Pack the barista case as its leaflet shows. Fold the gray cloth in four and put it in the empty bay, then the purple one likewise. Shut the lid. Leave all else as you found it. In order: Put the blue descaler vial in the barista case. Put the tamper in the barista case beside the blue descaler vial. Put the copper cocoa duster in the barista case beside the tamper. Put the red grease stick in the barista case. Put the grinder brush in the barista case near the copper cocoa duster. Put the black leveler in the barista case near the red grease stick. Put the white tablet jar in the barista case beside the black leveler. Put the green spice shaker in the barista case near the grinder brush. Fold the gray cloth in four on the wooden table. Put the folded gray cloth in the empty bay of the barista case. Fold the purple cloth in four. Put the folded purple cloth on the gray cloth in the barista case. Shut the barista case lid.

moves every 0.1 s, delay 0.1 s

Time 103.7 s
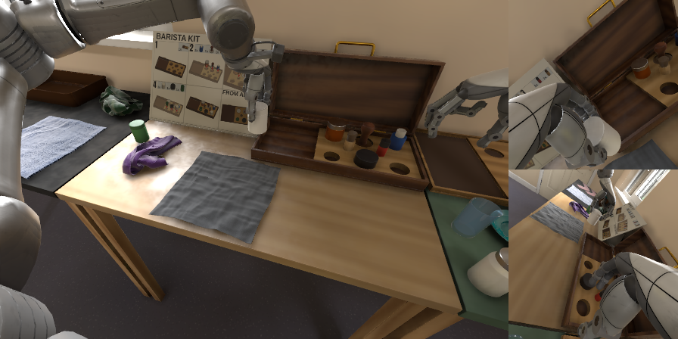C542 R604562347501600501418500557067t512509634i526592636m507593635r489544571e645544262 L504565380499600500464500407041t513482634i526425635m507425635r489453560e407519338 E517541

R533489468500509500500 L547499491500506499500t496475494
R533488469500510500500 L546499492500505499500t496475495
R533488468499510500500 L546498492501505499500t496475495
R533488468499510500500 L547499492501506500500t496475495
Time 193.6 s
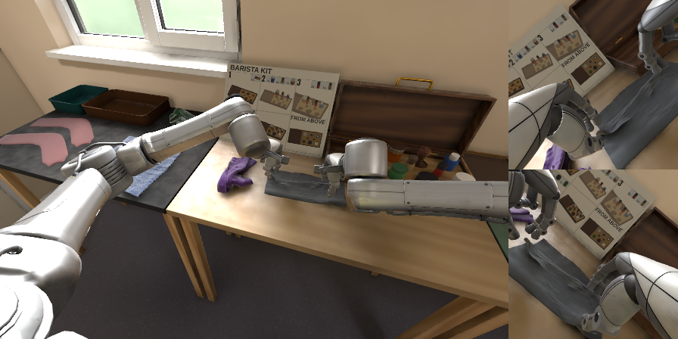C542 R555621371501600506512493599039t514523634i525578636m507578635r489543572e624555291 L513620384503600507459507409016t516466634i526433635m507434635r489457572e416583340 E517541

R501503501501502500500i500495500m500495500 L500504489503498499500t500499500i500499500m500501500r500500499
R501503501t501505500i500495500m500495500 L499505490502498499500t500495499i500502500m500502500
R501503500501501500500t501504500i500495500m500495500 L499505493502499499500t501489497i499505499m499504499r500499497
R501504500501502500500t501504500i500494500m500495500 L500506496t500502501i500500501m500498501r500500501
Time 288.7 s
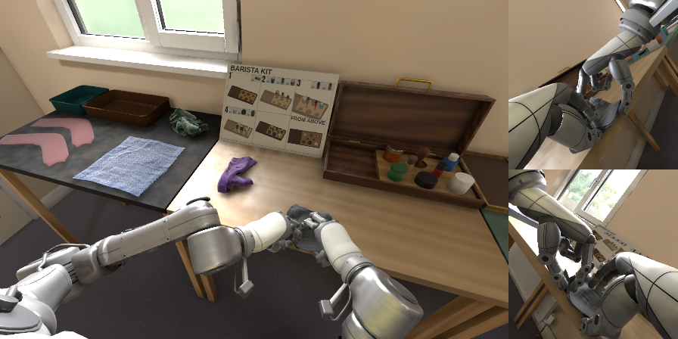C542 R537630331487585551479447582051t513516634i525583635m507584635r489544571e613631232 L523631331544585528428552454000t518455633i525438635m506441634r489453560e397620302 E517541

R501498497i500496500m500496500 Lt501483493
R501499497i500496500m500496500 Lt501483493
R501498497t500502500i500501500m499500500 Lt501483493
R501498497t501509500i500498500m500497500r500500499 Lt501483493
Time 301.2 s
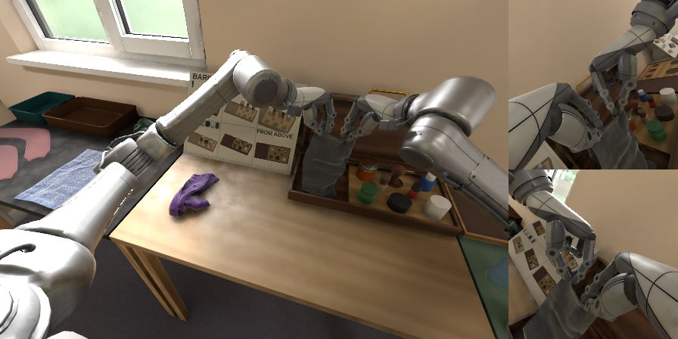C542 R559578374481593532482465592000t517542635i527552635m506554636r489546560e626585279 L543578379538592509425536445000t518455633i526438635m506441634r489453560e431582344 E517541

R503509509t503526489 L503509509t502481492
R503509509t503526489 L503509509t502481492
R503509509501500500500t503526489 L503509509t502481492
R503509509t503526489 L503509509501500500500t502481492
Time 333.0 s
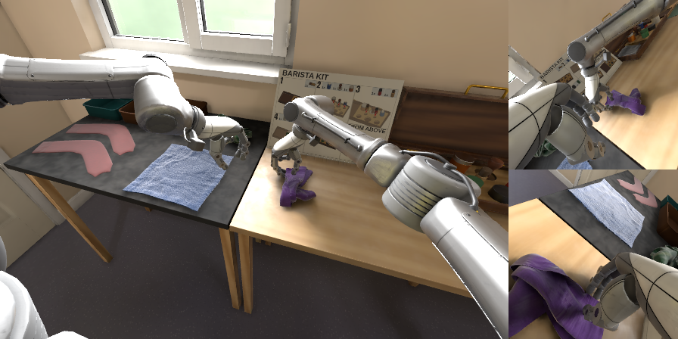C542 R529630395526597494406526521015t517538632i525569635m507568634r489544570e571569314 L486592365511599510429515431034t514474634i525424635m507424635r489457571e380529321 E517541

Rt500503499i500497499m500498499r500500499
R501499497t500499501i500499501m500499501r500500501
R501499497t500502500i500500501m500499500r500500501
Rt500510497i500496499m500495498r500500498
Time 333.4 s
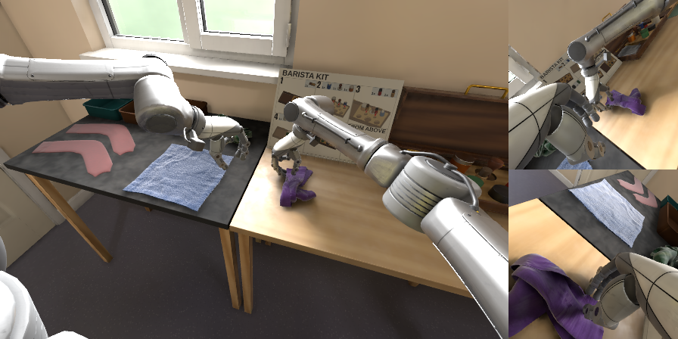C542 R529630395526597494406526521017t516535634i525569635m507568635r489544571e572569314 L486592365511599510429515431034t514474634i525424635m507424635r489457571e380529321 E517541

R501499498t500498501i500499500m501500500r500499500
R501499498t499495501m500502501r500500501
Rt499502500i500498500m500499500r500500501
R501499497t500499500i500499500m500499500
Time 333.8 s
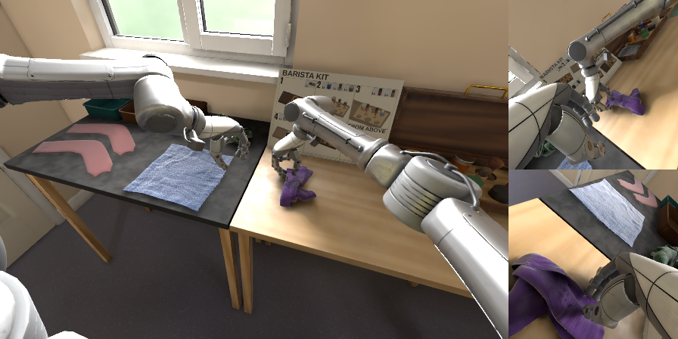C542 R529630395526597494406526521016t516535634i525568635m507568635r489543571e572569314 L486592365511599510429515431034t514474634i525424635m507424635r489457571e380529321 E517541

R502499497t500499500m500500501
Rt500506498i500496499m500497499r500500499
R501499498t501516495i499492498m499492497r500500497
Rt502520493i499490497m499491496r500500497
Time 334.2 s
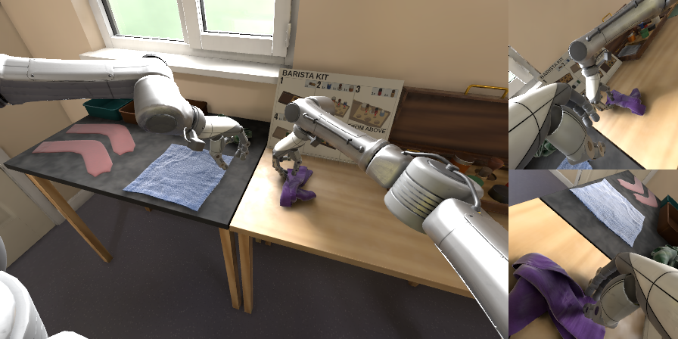C542 R530630395526597494406526521007t517541632i525564635m507564634r489543570e572569314 L486592365511599510429515431034t514474634i525424635m507424635r489457571e380529321 E517541

Rt501514495m499494497r500500497
Rt499505499i499496499m500498500r500500497
R500499498t498488505i500502502m501505504r500500504
R499499498t498493503i500501501m501504503r500500504
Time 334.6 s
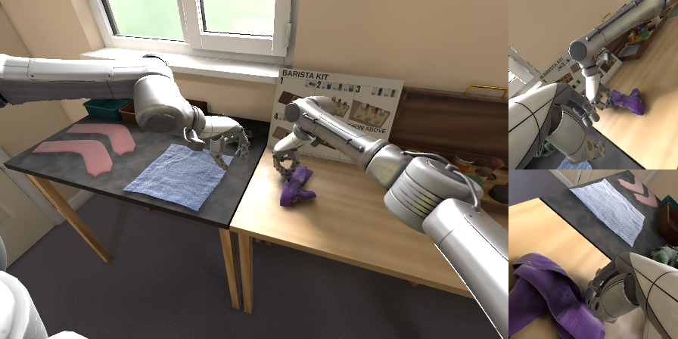C542 R530630395526597494406526521000t519550630i525561634m506558632r489543566e572569314 L486592365511599510429515431034t514474634i525424635m507424635r489457571e380529321 E517541

R498499498t498492503i501502501m500503502r500500504
R498500499t500500501i501497500m500497500
Rt500502501i500496500
R499499498t501504500i500495500m500496500
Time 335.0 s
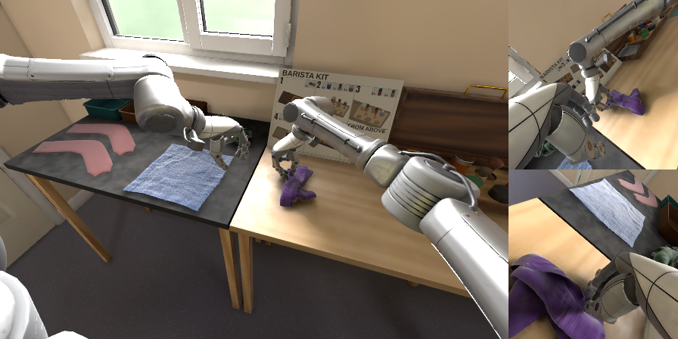C542 R529631395526597494406526521002t517542634i526560636m507560635r489543571e571569314 L486592365511599510429515431034t514474634i525424635m507424635r489457571e380529321 E517541

Rt501504500i500495500m500496500
Rt501504500i500495500m500496501
Rt501504500i500494499m500496500
Rt501505500m500495500
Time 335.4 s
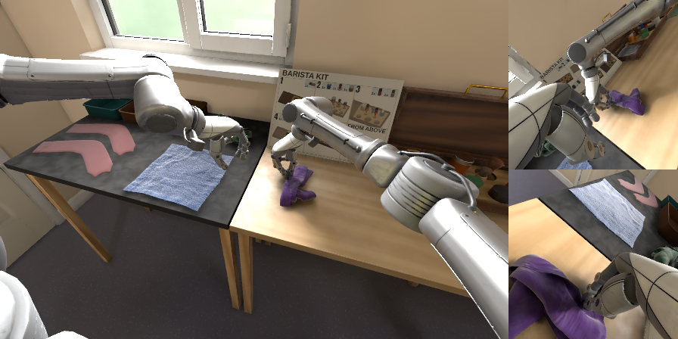C542 R528630395526597494406526521000t518545635i526556636m507556636r489543571e571569314 L486592365511599510429515431034t514474634i525424635m507424635r489457571e380529321 E517541

Rt501507497i498495498m500497498r500500499
Rt502516495i497492497m499493497r500500497
Rt503524490i496488495m499490494r500500497
Rt503526489i495486494m499489494r500500497
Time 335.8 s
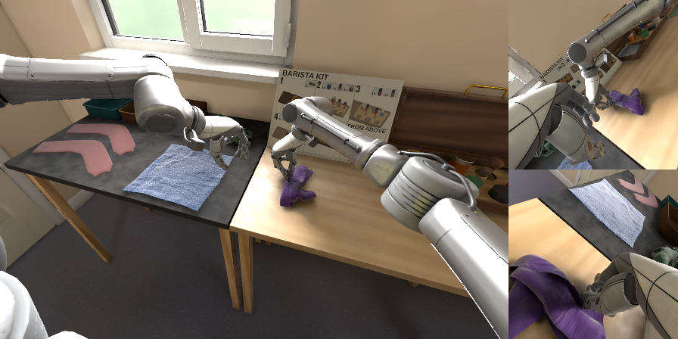C542 R528630395526597494406526521000t518547635i527554636m507553635r489543569e571569314 L486592365511599510429515431034t514474634i525424635m507424635r489457571e380529321 E517541

Rt503525489r500500497
Rt503524490r500500497
Rt503524490r500500497
Rt503524490r500501497
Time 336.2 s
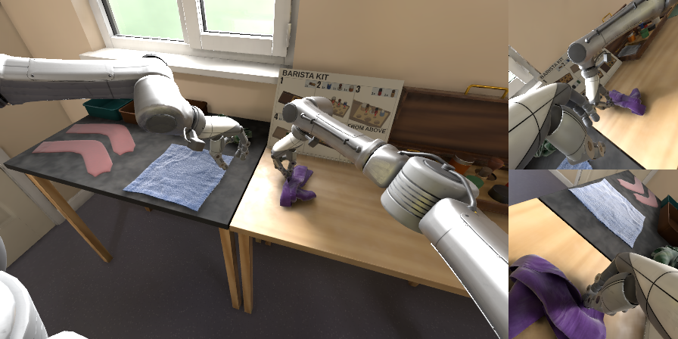C542 R529630395526597494406526521000t518548635i526555636m509552635r489543565e571569314 L486592365511599510429515431034t514474634i525424635m507424635r489457571e380529321 E517541

Rt503524490r500501497
Rt503524490r500501497
Rt503524490r500501498
Rt503524490r500501499
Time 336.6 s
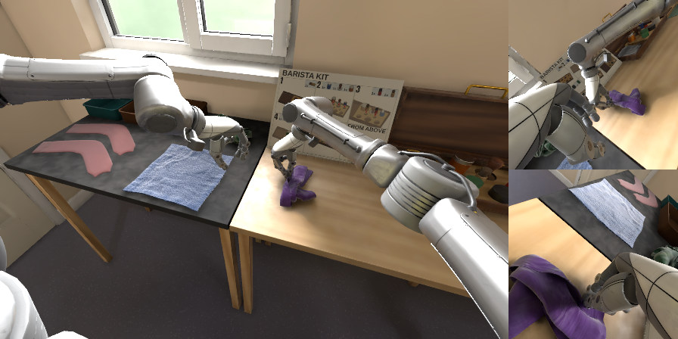C542 R529630395526597494406526521000t518548635i526555636m508552635r489545561e571569314 L486592365511599510429515431034t514474634i525424635m507424635r489457571e380529321 E517541

Rt503524490r500502499
Rt503524490
Rt503524490
Rt503524490
Rt503524490
Rt503524490
Rt503524490
Rt503524490
Rt503524489
Rt503524489
Rt503524490
Rt503524490
Rt503524490
Rt503524490
Rt503524490
Rt503524490
Rt503524490
Rt503524490
Rt503524490
Rt503524490
Rt503524490
Rt503524489
Rt503524489
Rt503524490
Rt503524490
Rt503524490
Rt503524490
Rt503524490
Rt503524490
Rt503524490
Rt503524490
Rt503524490
Rt503524490
Rt503524489
Rt503524489
Rt503524490
Rt503524490
Rt503524490
Rt503524490
Rt503524490
Rt503524490
Rt503524490
Rt503524490
Rt503524490
Rt503524490
Rt503524489
Rt503524489
Rt503524490
Rt503524490
Rt503524490
Rt503524490
Rt503524490
Rt503524490
Rt503524490
Rt503524490
Rt503524490
Rt503524489
Rt503524489
Rt503524490
Rt503524490
Rt503524490
Rt503524490
Rt503524490
Rt503524490
Rt503524490
Rt503524490
Rt503524490
Rt503524489
Rt503524489
Rt503524490
Rt503524490
Rt503524490
Rt503524490
Rt503524490
Rt503524490
Rt503524490
Rt503524490
Rt503524490
Rt503524489
Rt503524489
Rt503524490
Rt503524490
Rt503524490
Rt503524490
Rt503524490
Rt503524490
Rt503524490
Rt503524490
Rt503524489
Rt503524489
Rt503524490
Rt503524490
Rt503524490
Rt503524490
Rt503524490
Rt503524490
Rt503524490
Rt503524490
Rt503524489
Rt503524489
Rt503524490
Rt503524490
Rt503524490
Rt503524490
Rt503524490
Rt503524490
Rt503524490
Rt503524489
Rt503524489
Rt503524490
Rt503524490
Rt503524490
Rt503524490
Rt503524490
Rt503524490
Rt503524490
Rt503524489
R501498498t502523490i496486494m497491495
R501496498t501513494i498492497m498497497r500498504
R501493498t500503498i499497498m500501499r500499507
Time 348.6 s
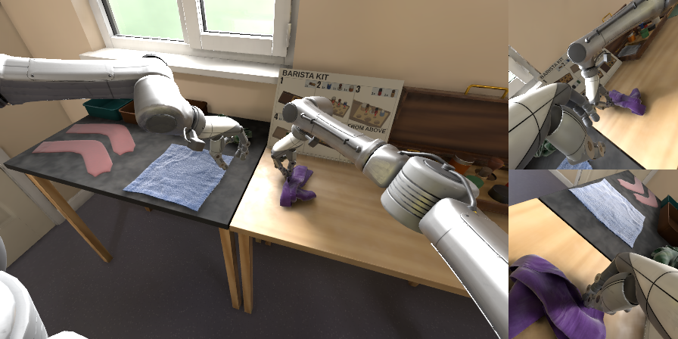C542 R529630395526597494406526521000t518549634i526556636m506550634r489547560e571569314 L486592365511599510429515431034t514474634i525424635m507424635r489457571e380529321 E517541

R500492498t499493500i500502499m501509502r500498509
R500492498t499496500i499500499m501505502r500498507
R500492497t499494501i500503500m500507502e499493501
R500491496500499502500i499502500
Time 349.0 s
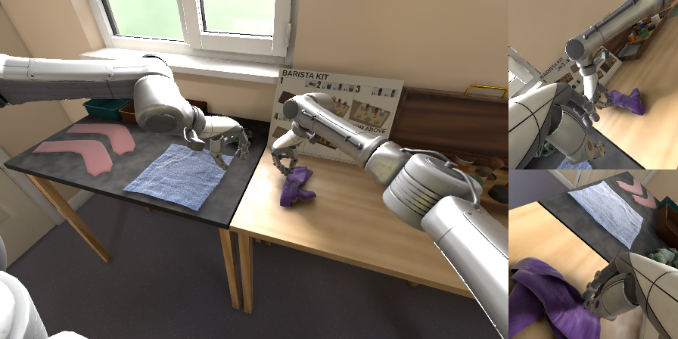C542 R528627395526597494406526521000t518544634i526557635m507557635r489543571e571568314 L486592365511599510429515431034t514474634i525424635m507424635r489457571e380529321 E517541

R500489495501499504500t499494500i499505500m500506500
R500488495501499505500t500498500i499502500m500502500
R499488494501498506500t499496500i500504500m500504500
R499488494501498506500t500498500i500502500m500502500
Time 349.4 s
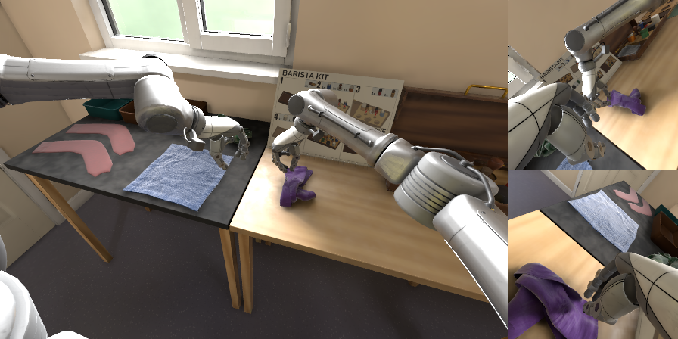C542 R528623394520598496404521520006t517540634i525561635m507562635r489543571e576567314 L486592365511599510429515431034t514474634i525424635m507424635r489457571e380529321 E517541

R499489494501498506500t499495500i500505500m500505500
R499489494501499506500t500498500i500502500m500501500
R499490495501499505500t499496500i500504500m500504500
R500493495501499503500t499494500i500506500m500506500
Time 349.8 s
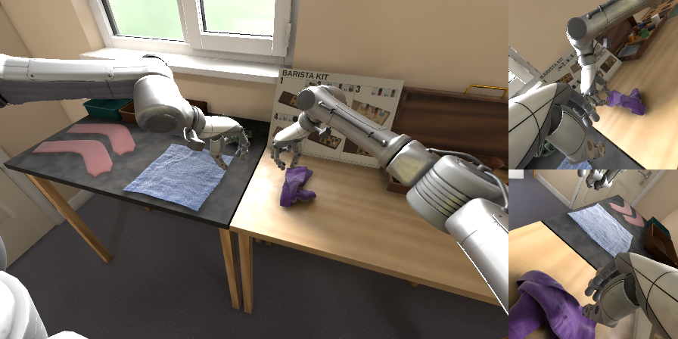C542 R527619392512599498402512518013t516536634i525565635m507565635r489543571e581568312 L486592365511599510429515431034t514474634i525424635m507424635r489457571e380529321 E517541

R500496497500499502500
hold
hold
hold
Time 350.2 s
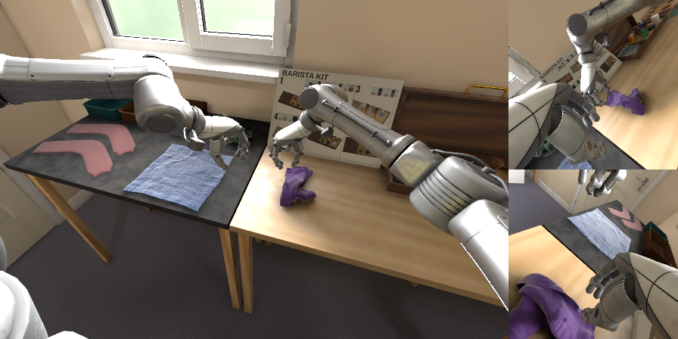C542 R526618392510600498402510517025t515530634i525571635m507571635r489543571e583568312 L486592365511599510429515431034t514474634i525424635m507424635r489457571e380529321 E517541

R501500496
R500502493500499500500
R499504490500498500500
R497505487500498500500m500499500
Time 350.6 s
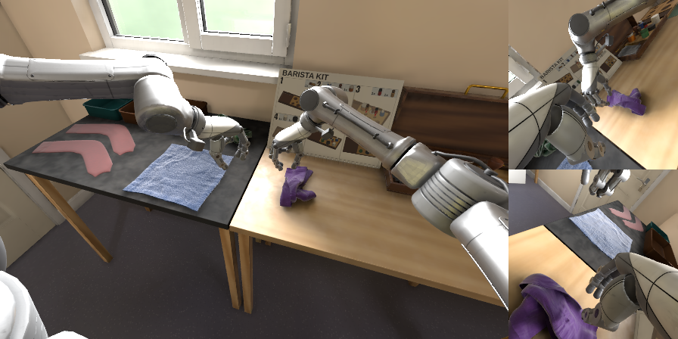C542 R526619390510599498402510516025t515530634i525571635m507571635r489543571e584569312 L486592365511599510429515431034t514474634i525424635m507424635r489457571e380529321 E517541

R497507486500498500500
R497507487500498500500t500501500
R498507491500498500500
R499507494
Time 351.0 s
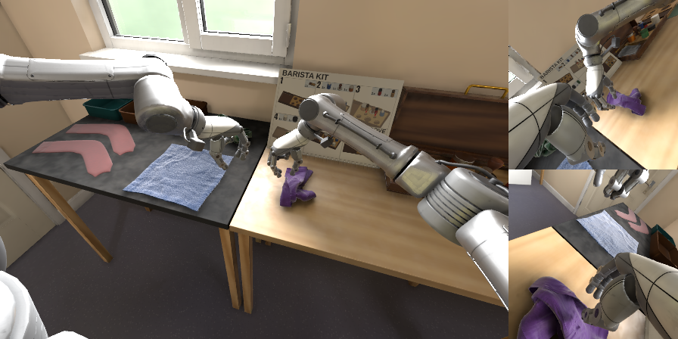C542 R524622386510599499401510513024t515530634i525571635m507571635r489543571e587572310 L486592365511599510429515431034t514474634i525424635m507424635r489457571e380529321 E517541

R500508496
R501508497
R501508498
R500508498
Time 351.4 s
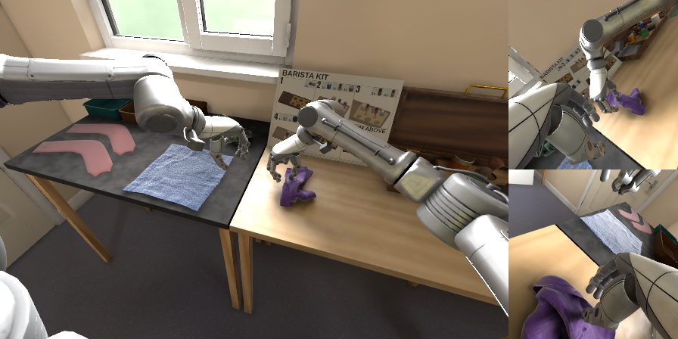C542 R524626385510599499401510512024t515531634i525571635m507571635r489543571e587575309 L486592365511599510429515431034t514474634i525424635m507424635r489457571e380529321 E517541

R500507498
R500505499
R501502499
hold
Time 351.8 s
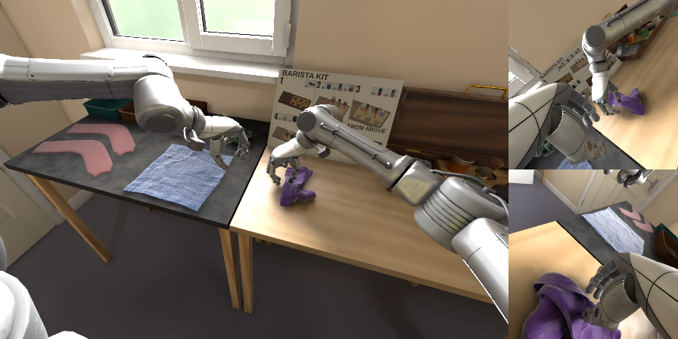C542 R524629385510599499401510512024t515531634i525571635m507571635r489543571e586576309 L486592365511599510429515431034t514474634i525424635m507424635r489457571e380529321 E517541

hold
R500499498
Rt500502500i500498500m500498500
R501499499t500504499
Rt501510498i500496499m500496499r500501498
R502498499t500502500i500498500m500498500r500501500
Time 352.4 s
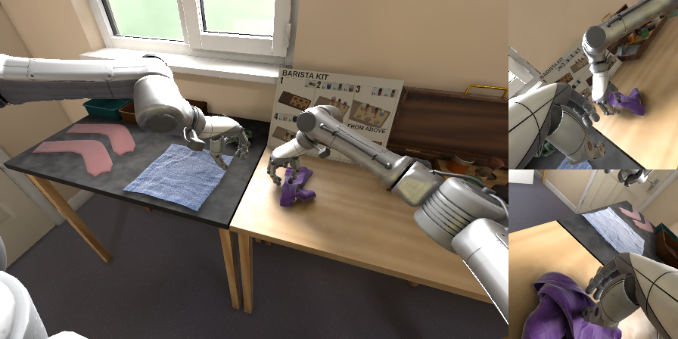C542 R524629385510599499401510512019t516534634i525569635m507569635r489543571e587577309 L486592365511599510429515431034t514474634i525424635m507424635r489457571e380529321 E517541

Rt500501500i500499500m500499500
R502498498t500507498i500496499m500496499r500500499
R502499498t500500501i500498500m500498500r500499501
R502499499t500500501i500497500m500497500
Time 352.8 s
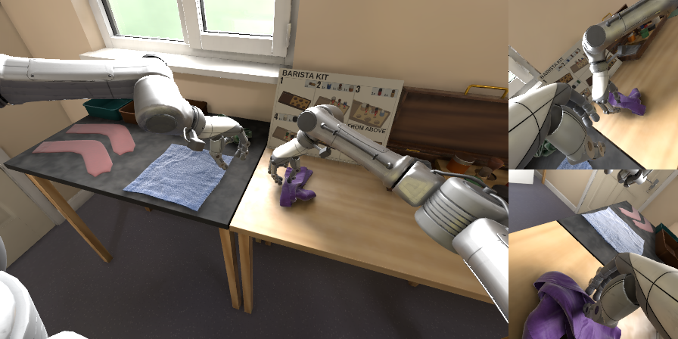C542 R525629385510599499401510512009t517540633i525566635m507565634r489544570e587577309 L486592365511599510429515431034t514474634i525424635m507424635r489457571e380529321 E517541

R502499499t500500501i500498501m500497501
R502498499i500496500m500496500
Rt501504500i500496500m500496500
R502499499i500495500m500495500
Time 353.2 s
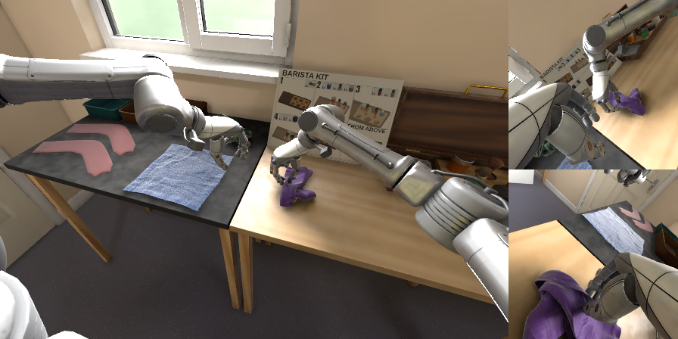C542 R526629385510599499401510512006t517540634i525562635m507561635r489543572e587577309 L486592365511599510429515431034t514474634i525424635m507424635r489457571e380529321 E517541

R502499499t501503500i500496500m500495500
Rt501504500i500495500m500495500
Ri500495500m500495500
Rt501505500i500494500m500494500
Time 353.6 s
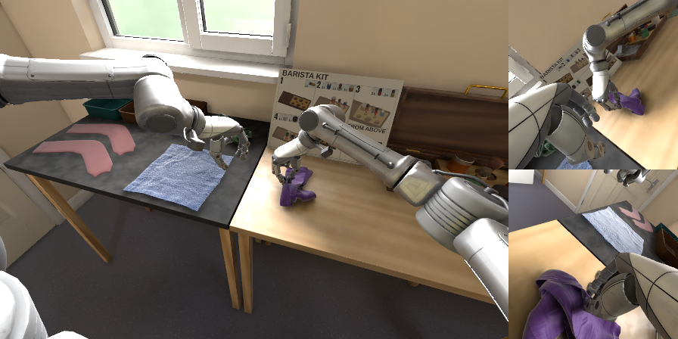C542 R526629385510599499401510512000t517542635i526558636m507556636r489543572e587576309 L486592365511599510429515431034t514474634i525424635m507424635r489457571e380529321 E517541

R500498498t501506499i500493498
R500496498t501508498i499495499m499496498
R501493498t502518494i497491497m499491495r500501497
R501489498t503527490i495488495m498487493r500500497
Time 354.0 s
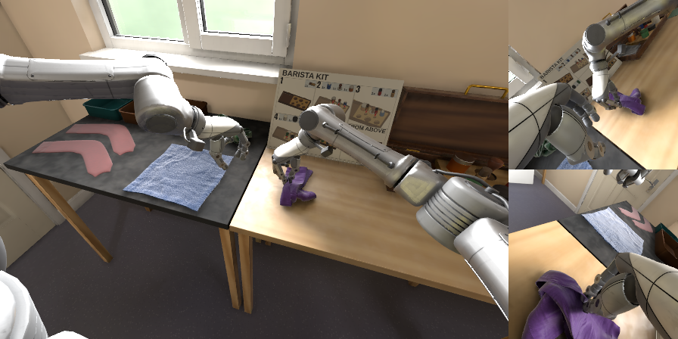C542 R526628385510599499401510512000t517541636i527555636m507554637r489543572e587576309 L486592365511599510429515431034t514474634i525424635m507424635r489457571e380529321 E517541

R500486497t504529488i495486494m498487492r500500497
R500485497t503528488r500500497e501490502
R500485497t503528488r500500497
R500485498t503528489m496487493r500500497
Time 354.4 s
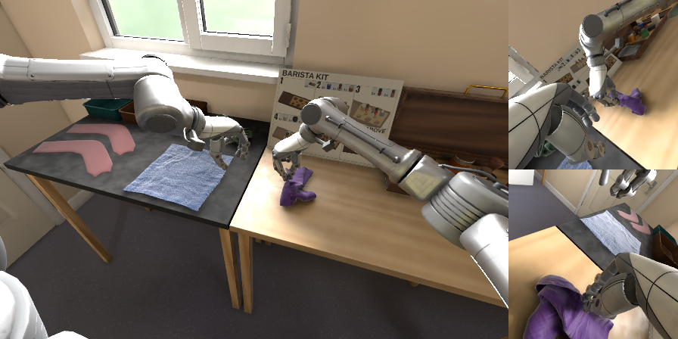C542 R526623384510599499401510512000t517542636i526555636m509553636r489544567e589574309 L486592365511599510429515431034t514474634i525424635m507424635r489457571e380529321 E517541

R500485498t503528489r500500497
R501484497t503528489r500501497
R501485497t503528488r500501497
R500488498t503528488
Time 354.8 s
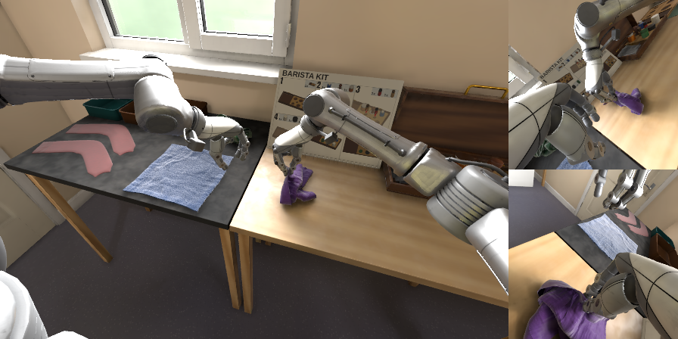C542 R526616384510599499401510512000t517542636i526555636m509553636r489544563e590571309 L486592365511599510429515431034t514474634i525424635m507424635r489457571e380529321 E517541

R500491498t503528488r500501498
Rt503528488
Rt503528489r500502499
Rt503528489
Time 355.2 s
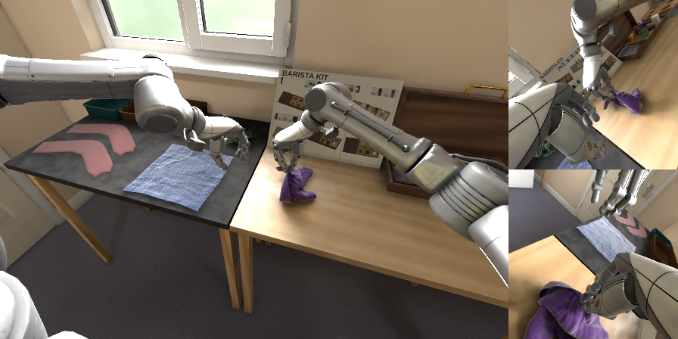C542 R526614384510599499401510512000t517542636i526555636m509553636r489545561e590569310 L486592365511599510429515431034t514474634i525424635m507424635r489457571e380529321 E517541

Rt503528489
Rt503528488
Rt503528488
R500499499t503528488
